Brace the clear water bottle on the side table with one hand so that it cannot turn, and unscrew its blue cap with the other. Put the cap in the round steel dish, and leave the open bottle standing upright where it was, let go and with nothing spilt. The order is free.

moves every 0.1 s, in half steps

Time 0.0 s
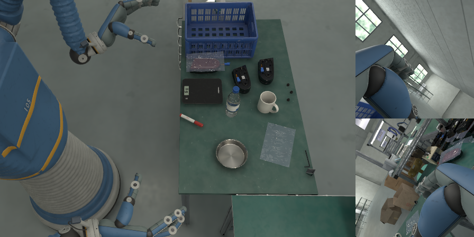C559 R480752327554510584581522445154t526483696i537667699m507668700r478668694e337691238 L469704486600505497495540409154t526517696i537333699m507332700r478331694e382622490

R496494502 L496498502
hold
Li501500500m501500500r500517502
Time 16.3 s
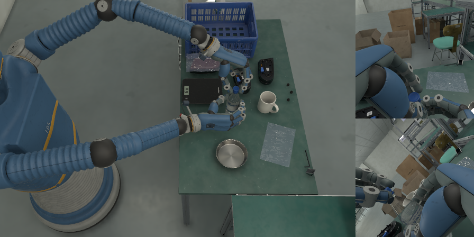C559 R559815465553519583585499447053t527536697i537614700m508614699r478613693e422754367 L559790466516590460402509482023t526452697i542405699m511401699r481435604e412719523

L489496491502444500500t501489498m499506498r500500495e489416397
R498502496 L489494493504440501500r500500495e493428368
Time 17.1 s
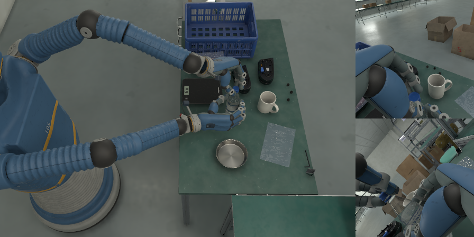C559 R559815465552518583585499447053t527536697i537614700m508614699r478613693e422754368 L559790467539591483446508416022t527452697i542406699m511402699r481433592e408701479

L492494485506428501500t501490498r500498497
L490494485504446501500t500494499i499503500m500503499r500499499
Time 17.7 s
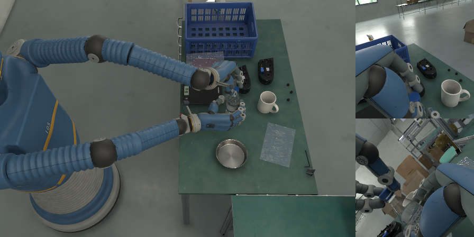C559 R559815465553518583584499446053t527536697i537614700m508614699r478613693e422754367 L559790466541591498473510404027t526454698i542403700m511399700r481433592e413718463

hold
R498502498 Lt501500500m500498499
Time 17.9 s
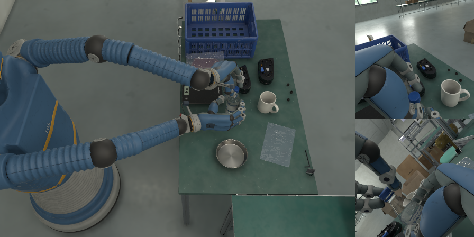C559 R559815465553518583584499446053t527536697i537614700m508614699r478613693e422754368 L559790466541591498473510404031t526456697i542401699m511397699r481434593e413718463

L494496499i500499500
L496494499500506500500t500502501i500492500m500495500r500501504
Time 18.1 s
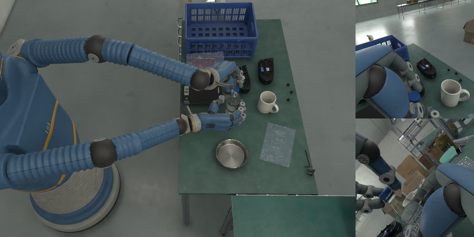C559 R559815465553519583584499446053t527536697i537614700m508614699r478613693e422754368 L559790466541591498473510404031t527455697i542400699m511396699r481434593e413718463

L496494501500522500500i499490500r500501509e502484532
L497494504500538500500r500501509
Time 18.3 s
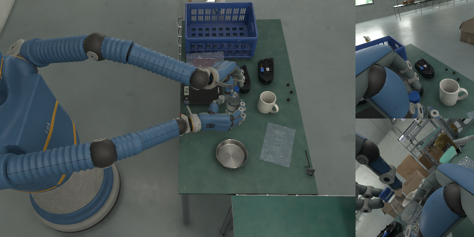C559 R559815465553518583584499447053t527536697i537614700m508614699r478613693e422754368 L559790466541591496468510406039t527457698i542393699m511393699r482435599e412716464

L497496510500560500500i500497500r500501508
L497496508498578500500i500501501r500500505
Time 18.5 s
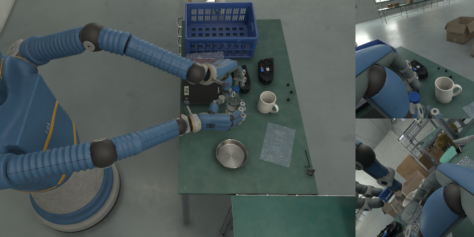C559 R559815465553519583584499447053t527536697i537614700m508614699r478613693e422754368 L559790466540591489452511413040t526458698i541391699m511392699r482436603e410708469

R496502499 L497496508498588500500r500500504
L495496507496590501500
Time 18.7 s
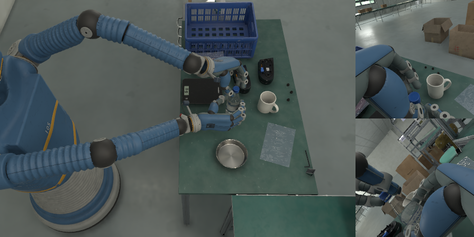C559 R559815465553519583584499446053t527536697i537614700m508614699r478613693e422754368 L559790466535592480432510427040t526458698i541392700m511392699r482435606e408701479

L497494504496584499500
L499492504496574499500
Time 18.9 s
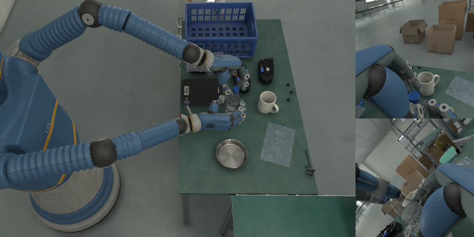C559 R559815465553519583584499446053t527536697i537614700m508614699r478613693e422754368 L559791466528592472417509446040t526458698i541392700m511392699r482435606e407699492

L501490504496566499500t500499500i500502500m500501500
L503490506496562499500t500498500m500501500
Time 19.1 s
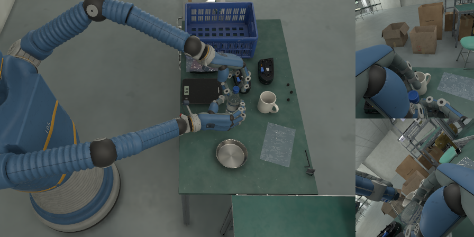C559 R559815465553519583584499446053t527536697i537614700m508614699r478613693e422754368 L559790465522592467408509462039t526457698i541393700m511392699r482435606e409703505

R496502497 L505490507496560497500t500499500m500500501
L505492509496558497500t500498500i500502500m500501500
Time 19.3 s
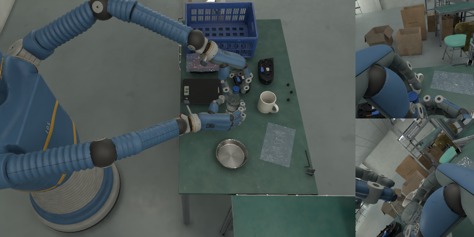C559 R559815465553519583584499446053t527536697i537614700m508614699r478613693e422754368 L559790465516592464403508478037t527457698i541394700m511392700r482435606e411710515

L503494512496556497500t500495499i500503499m500502499r500500497
L501494510496552497500t500496500i500506500m500505500r500500501
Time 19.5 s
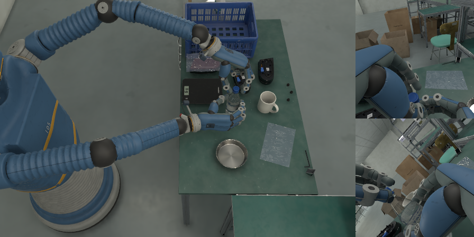C559 R559815465553519583584499446053t527536697i537614700m508614699r478613693e422754367 L559789466510592462401509494033t527454697i541396699m511394699r482435605e413719521

L499498508496544499500t500496500r500500501
L497500506m500504501
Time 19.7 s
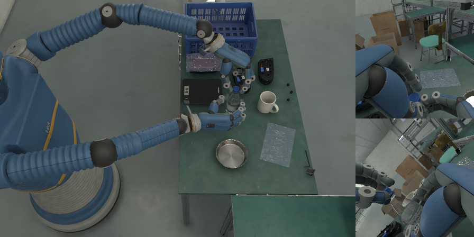C559 R559815465553519583584499446053t527536697i537614700m508614699r478613693e422754367 L559789467506592461401509506028t527453698i541400700m511397700r482435607e415727522

Lt500502500i500505500m500505500
R496502499 L492500501496504499500i500506500m500506500
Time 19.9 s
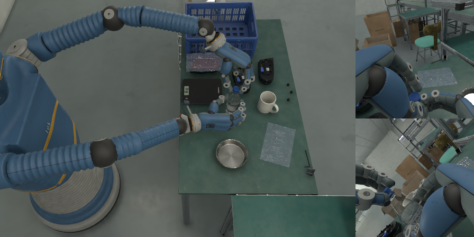C559 R559815465553519583584499446053t527536697i537614700m508614699r478613693e422754367 L559790467504591459401509509027t527453698i541402700m511400700r482435607e416731521

L494496499498492498500i500506500m500506500
L494496497500476498500t500498500i500501499m500501499e495484505
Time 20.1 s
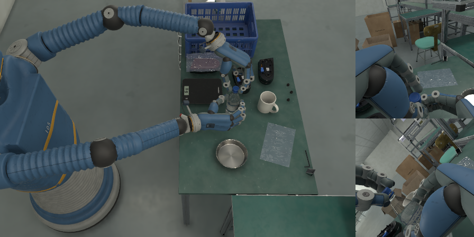C559 R559815465553519583584499446053t527536697i537614700m508614699r478613693e422754367 L559790467506591459401509507026t527455698i542405700m511402700r482435607e416731522

L491498493500460500500t500493499i500502498m500502498r500500497
L489496493500450500500t501488498i499504498m499504498r500500495
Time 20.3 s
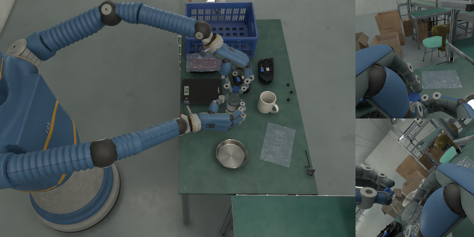C559 R559815465553519583584499446053t527536697i537614700m508614699r478613693e422754367 L559790467510591459401509495024t526452698i542405699m511401699r482435605e414726524

L489496493500446500500t501488497i499505498m499506497
L489496493502444500500i499506499m499507498r500500495
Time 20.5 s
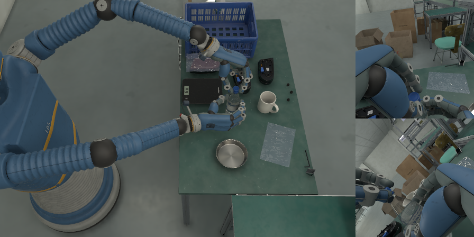C559 R559815465553519583585499447053t527536697i537614700m508614699r478613693e422754367 L559790466516590460402509480022t526451697i541405699m511401699r482435602e412718523

L489496493504442499500r500500495
R496502497 L489496493504438501500
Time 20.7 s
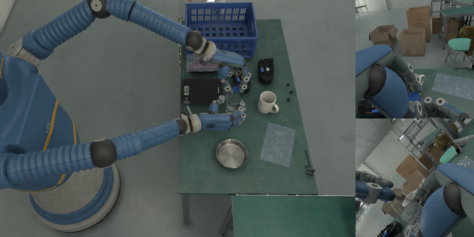C559 R559815465553518583585499447053t527536697i537614700m508614699r478613693e422754367 L559790466523590463407509464021t526450697i542405699m511401700r482435598e409708515

L491496493504436501500m500508497r500499496e499452347
L491496493504426501500r500499496e505480330
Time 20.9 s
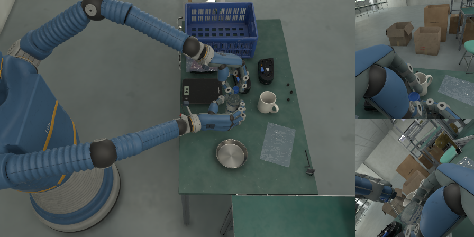C559 R559815465552518583585499447053t527536697i537614700m508614699r478613693e422754367 L559790466529590467415508448021t526450697i542406699m511401699r482435596e408701504

L493496493506416501500e514516323
R498502498 L493494489506410501500t502490498r500499496
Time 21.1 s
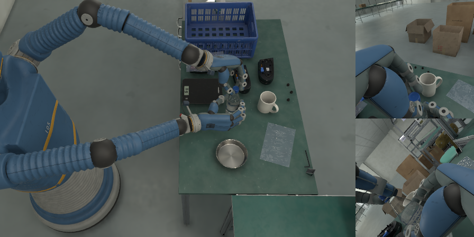C559 R559815465552518583585499447053t527536697i537614700m508614699r478613693e422754367 L559790467535590475429508430021t526451697i542406699m511402699r482434594e407698491

L494494487506410501500
L492494485506418501500m500506498r500498497
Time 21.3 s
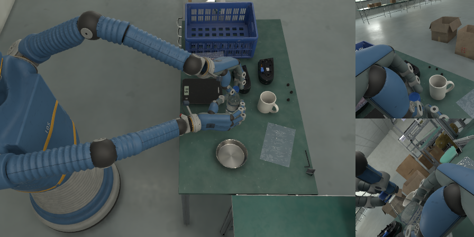C559 R559815465552519583585499447053t527536697i537614700m508614699r478613693e422754368 L559790467540591485449508414022t527452698i542406699m511402699r481433592e408702478

R496502499 L492494485506432501500
L490496487504452501500t501488497r500498498
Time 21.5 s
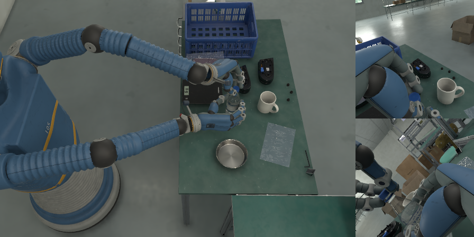C559 R559815465553519583584499447053t527536697i537614700m508614699r478613693e422754368 L559790467541591494466509406022t527452698i542406699m511402699r481432591e411710469

hold
hold
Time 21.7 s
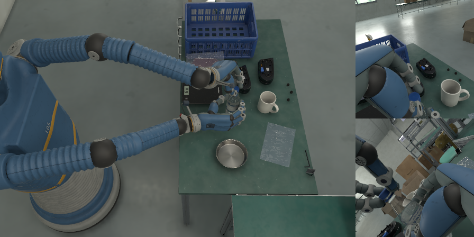C559 R559815465553519583584499446053t527536697i537614700m508614699r478613693e422754368 L559790466541591497473509404021t527451697i542406699m511402699r481431590e413717465

L492496497
L492496497
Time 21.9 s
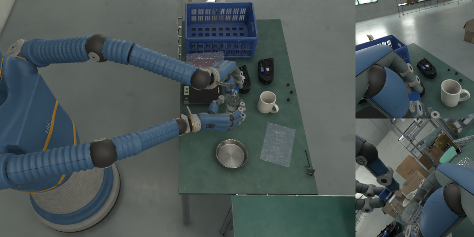C559 R559815465553518583584499446053t527536697i537614700m508614699r478613693e422754367 L559790466541591497473509404021t526451697i542406700m511402699r481431590e413718464

hold
Lt501492498i499504498m500505498
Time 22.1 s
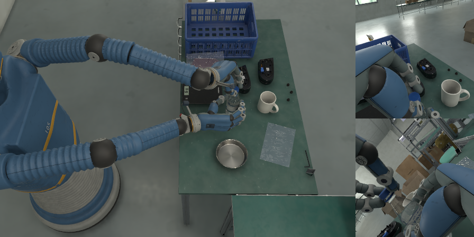C559 R559815465553518583584499446053t527536697i537614700m508614699r478613693e422754367 L559790466541591498473509404021t526451697i542406700m511402700r481431590e413718464

R498502498 L494496497t500498500i500501500m500501500
Lt500501500i500499500m500499500
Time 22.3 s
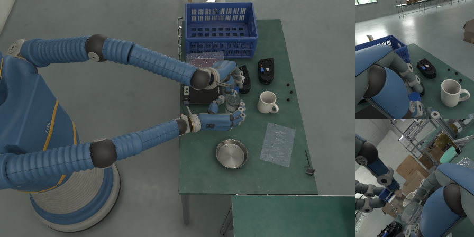C559 R559815465553518583584499446053t527536697i537614700m508614699r478613693e422754367 L559789466541591498473510404023t526451698i542405700m511401700r481431590e413718464

Lt500502500i500498500m500498500
Lt500504500i500497500m500497500
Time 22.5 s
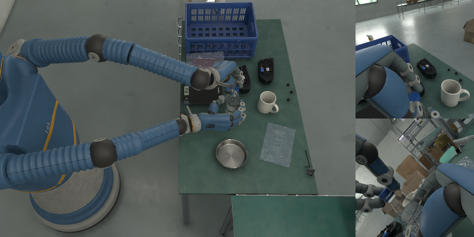C559 R559815465553518583584499446053t527536697i537614700m508614699r478613693e422754367 L559789466541591498473509404026t526453698i542403700m511399700r481431590e413718464

Lt500504500i500497500m500496500
Lt500502500i500497500
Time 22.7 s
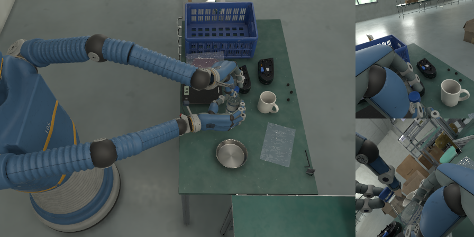C559 R559815465553518583584499447053t527536697i537614700m508614699r478613693e422754367 L559790466541591497473509404031t526455698i542401700m511396700r481431590e413718464

R496502499 Lm500498499
L494496501t500499500
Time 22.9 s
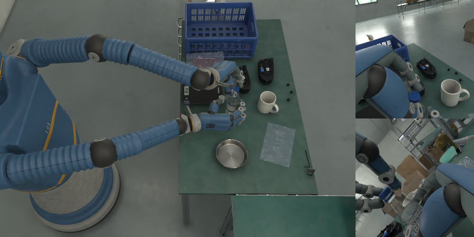C559 R559815465553519583584499446053t527536697i537614700m508614699r478613693e422754368 L559790466541591497473509404032t526455698i542399700m511395700r481431590e413718464

hold
L494496501500504498500t500502500i499492499m500497500r500502504
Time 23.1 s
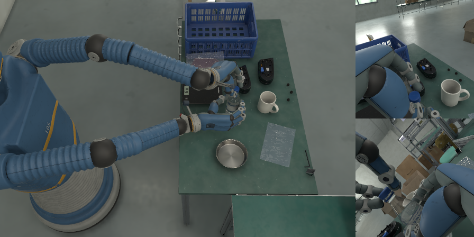C559 R559815465553519583584499446053t527536697i537614700m508614699r478613693e422754368 L559790466541591497473509404032t526455698i542399700m511395699r481431590e413718464

L496496502500518498500t500503500r500503509
L499494504500534498500i500494500r500503512
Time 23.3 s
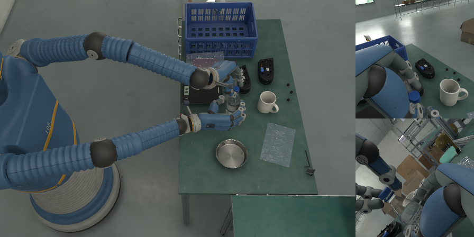C559 R559815465553519583584499446053t527536697i537614700m508614699r478613693e422754368 L559790466542591496469510406039t526457698i541392699m511393699r482434596e413716465

R496502499 L499494508500556500500r500502510
L497494508500574500500r500501507e483430607
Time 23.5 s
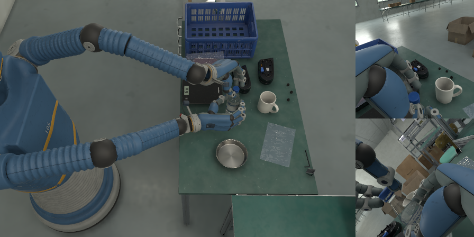C559 R559815465553519583584499446053t527536697i537614700m508614699r478613693e422754368 L559790466540591490454510412040t526458698i542392700m511392699r482435603e410709469

L495494509498586500500r500501504
L495494507498590500500r500500503
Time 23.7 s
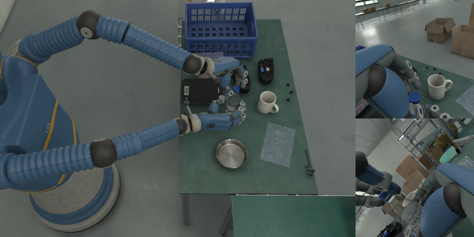C559 R559815465553519583584499446053t527536697i537614700m508614699r478613693e422754368 L559790467536591481434510426040t526458698i542392700m511392699r482436605e408702479

L496492502496586501500
L500490502496576499500
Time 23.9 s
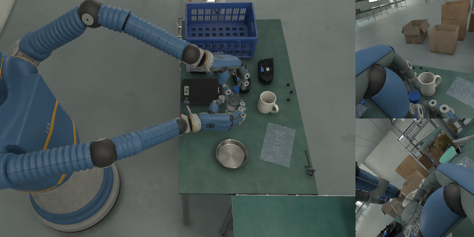C559 R559815465553519583584499446053t527536697i537614700m508614699r478613693e422754368 L559790466529592473418509444040t526458698i542392700m511392699r482435606e407699492

L502490504496568499500
L505488505496562497500
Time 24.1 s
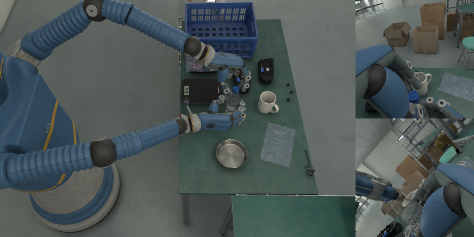C559 R559815465553519583584499446053t527536697i537614700m508614699r478613693e422754368 L559790466523592468409509460040t526458698i542392700m511392699r482435606e408703504

L503488508496560497500t501496500i500502500m500502500r500500498
R496502497 L503490510496558497500t500499500i499500500m499500500r500500501
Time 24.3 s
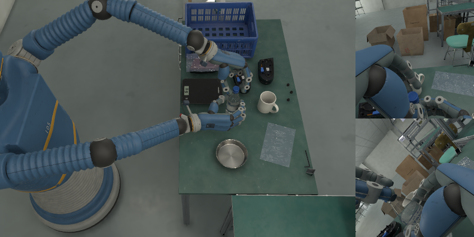C559 R559815465553519583584499446053t527536697i537614700m508614699r478613693e422754368 L559789465517592464403509476037t526456698i542393700m511393699r482435605e410709514

L503490510496558497500t501496500i500502500m500502500r500500498
L503492510496554499500t500497500i500504500m500504500r500500501
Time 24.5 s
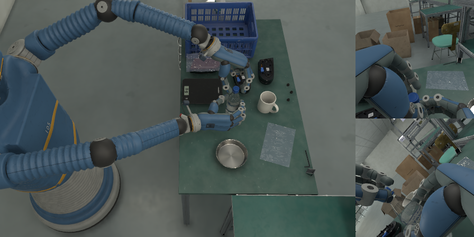C559 R559815465553519583584499446053t527536697i537614700m508614699r478613693e422754367 L559789466511592462401509492036t527455698i541393700m511394699r482435605e412718521

L501496508494546499500
L497500506494530499500t500497500i500505500m500505500
